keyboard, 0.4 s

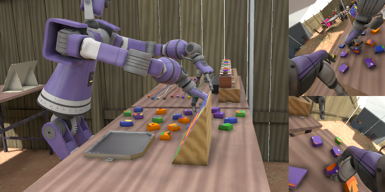R 252 387 1404, 0 100 0, 99 0 -11, 18, tips 15 23 125, 15 69 126, 6 44 74, -10 40 65. L 300 290 1582, 0 100 0, -50 0 87, 72, tips 15 12 123, 15 -106 124, 6 -43 75, -10 -40 66. Base. Camera 1252, -1 20 98, 100 6 0

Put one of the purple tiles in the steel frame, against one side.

R> r5 x16 thumb 0 5 -1 index 1 -5 -1 middle 0 0 -3 ring 0 0 -3 L> d3 x6 thumb 0 -5 1 index 0 5 1
